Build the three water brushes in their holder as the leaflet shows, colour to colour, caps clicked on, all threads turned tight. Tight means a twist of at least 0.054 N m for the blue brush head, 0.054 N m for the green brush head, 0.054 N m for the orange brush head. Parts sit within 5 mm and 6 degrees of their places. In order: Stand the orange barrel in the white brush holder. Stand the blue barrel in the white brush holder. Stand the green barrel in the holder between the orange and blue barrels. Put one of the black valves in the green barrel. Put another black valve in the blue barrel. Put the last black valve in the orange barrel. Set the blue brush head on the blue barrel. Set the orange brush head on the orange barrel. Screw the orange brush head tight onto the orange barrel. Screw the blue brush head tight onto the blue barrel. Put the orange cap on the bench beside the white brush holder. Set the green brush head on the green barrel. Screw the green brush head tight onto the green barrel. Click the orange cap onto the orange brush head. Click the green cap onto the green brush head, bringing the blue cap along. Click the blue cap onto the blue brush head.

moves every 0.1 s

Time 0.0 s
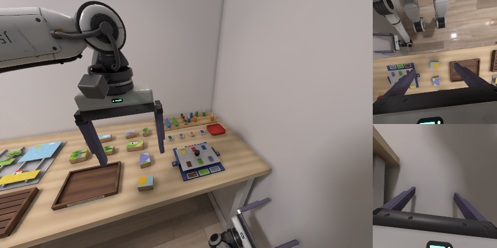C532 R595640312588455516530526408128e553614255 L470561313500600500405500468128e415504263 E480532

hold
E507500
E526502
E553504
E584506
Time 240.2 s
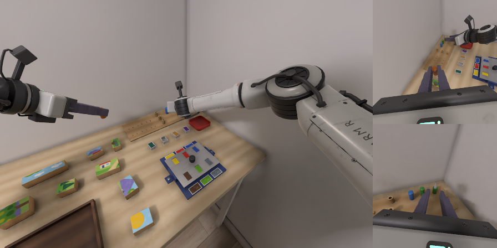C538 R496591410492550586600500510032e557526312 L435559346530564571592500461016e375512234 E488538

hold
hold
R500503505
R499506511
R499509516e490519502
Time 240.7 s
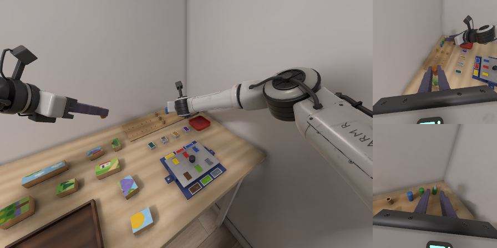C538 R496592413492550586600500510032e555528312 L435559346530564571592500461016e375512234 E488538

R498510518e490521500
R499509516
R498506511500500500480
R499504506
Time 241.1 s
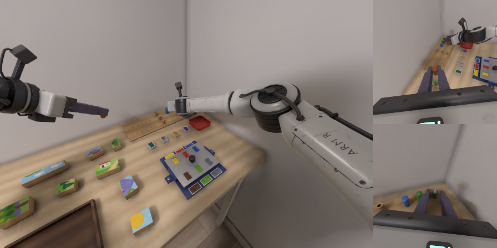C538 R496596419492550586600500510032e550535312 L435558346530564571592500461016e375512234 E488538

R500502503
hold
hold
hold
R500501501500500500493
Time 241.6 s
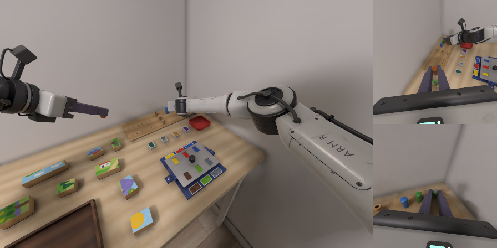C538 R495596420492550586600500510018e550536312 L435559346530564571592500461016e375512234 E488538

R500501501500500500504
R500501500
hold
R500499500
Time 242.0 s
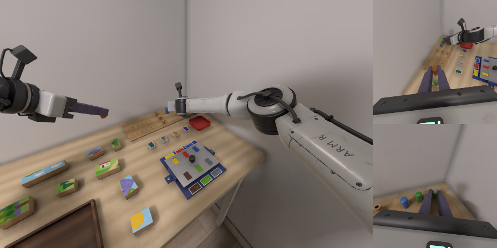C538 R495596420492550586600500510018e550536311 L435559346530564571592500461016e375512234 E488538

R500493500
R500484498
R498474490
R496467480
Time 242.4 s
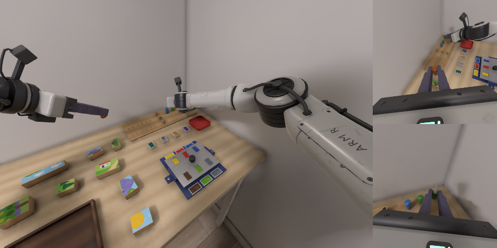C538 R495588417492550586600500510018e552531312 L435559346530564571592500461016e375512234 E488538

R494463470
R492463462e517463495
R491465458499499500500e514463493
R491466457
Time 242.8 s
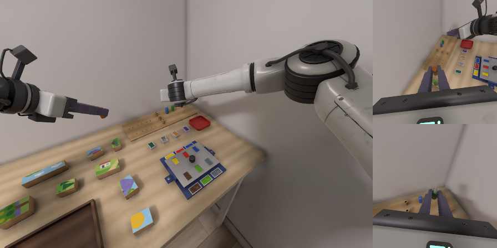C538 R491572401491550586599500511018e560515310 L435559346530564571592500461016e375512234 E488538

R492467456
R491469455500500500500
R491471455e504473489
R491474457e501474488
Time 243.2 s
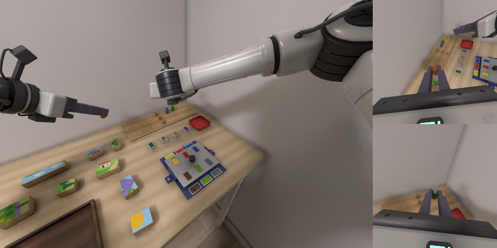C538 R488559381490550586599500511018e563504306 L435559346530564571592500461016e375512234 E488538

R492482466
R495490477
R498496489
R499499497500499500500
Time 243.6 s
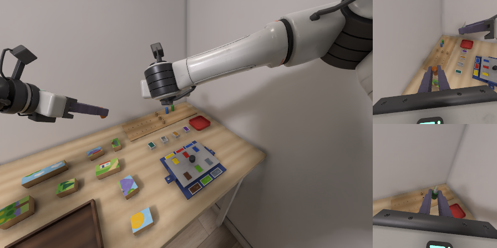C538 R486555373490550586599500511018e563498303 L435559346530564571592500461016e375512234 E488538

hold
hold
R499501500 L499500500
B500500502
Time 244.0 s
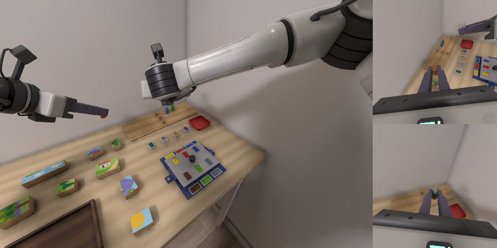C538 R486555373490550586599500512018e563498303 L435559346530564571592500461016e375512234 E488538

R500500500 B500500507
B500500513
B500500518
B500500523
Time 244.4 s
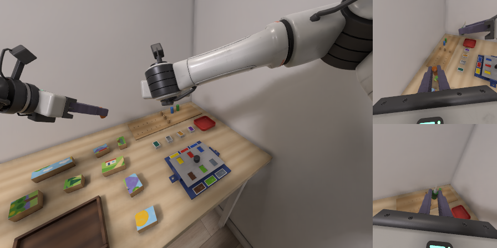C538 R486555373490550586599500512018e564498303 L434559346530564571592500461016e375512235 E488538

R499500500 B500500528
L499500499 B500500534
R499500500 B500500539
B500500543
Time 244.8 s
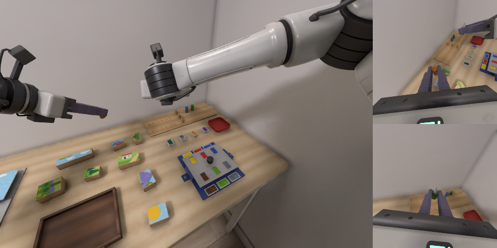C538 R485555373490550586599500512018e565498302 L434559345530564571592500461016e376512235 E488538

B500500547
B500500552
R499500499 B500500556
B500500560
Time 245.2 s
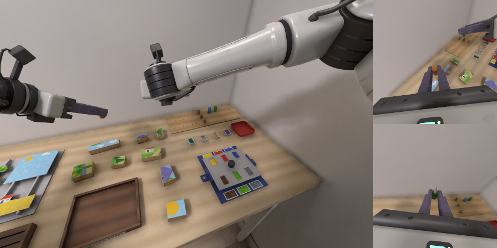C538 R485555373490550586599500512018e565498302 L434559345530564571592500461016e376512236 E488538

B500500564
L499500500 B500500567
B500500570
B500500573
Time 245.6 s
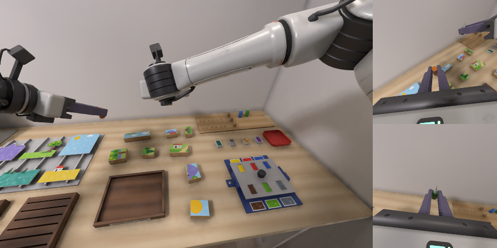C538 R485555373490550586599500512018e565498302 L434559345530564571592500461016e376512237 E488538

B500500576
R499500500 B500500579
R499500500500499500500 B500500581
B500500582
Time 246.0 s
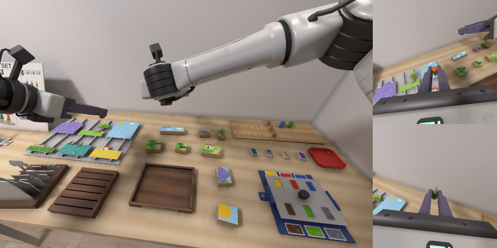C538 R485555373489550586599500512018e566498301 L434559345530564571592500461016e376512237 E488538

B500500583
B500500584
B500500585
L500500499 B500500586
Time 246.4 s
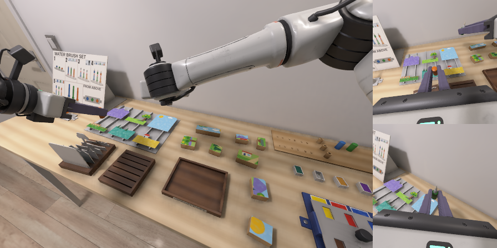C538 R485555373489550586599500512018e563498303 L434559345530564571592500461016e375512233 E488538

B500500586
B500500585
B500500584
B500500584
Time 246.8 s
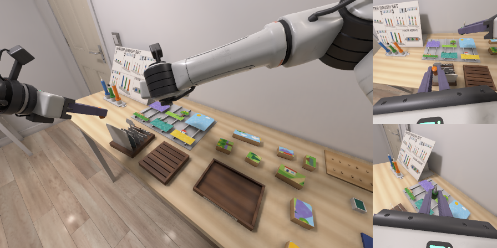C538 R485555373489550586599500512018e563498303 L434559345530564571592500461016e375512233 E488538

B500500583
B500500581
B500500579
B500500577
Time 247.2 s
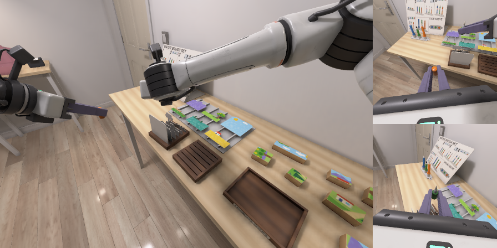C538 R485555373489550586599500512018e565498301 L434559345530564571592500461016e376512237 E488538

B500500574
B500500571
B500500568
B500500565
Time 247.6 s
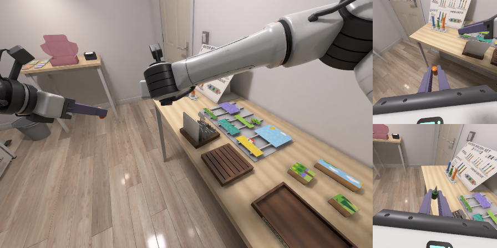C538 R485555373489550586599500512018e565498302 L434559345530564571592500461016e376512236 E488538

R501500500 L500500501 B500500562
B500500558
L501500500 B500500553
L501500500 B500500549
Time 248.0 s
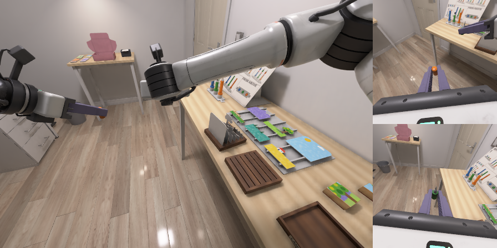C538 R485555373489550586599500512018e565498302 L434559345530564571592500461016e376512236 E488538

B500500545
B500500540
B500500535
R501500500 B500500530
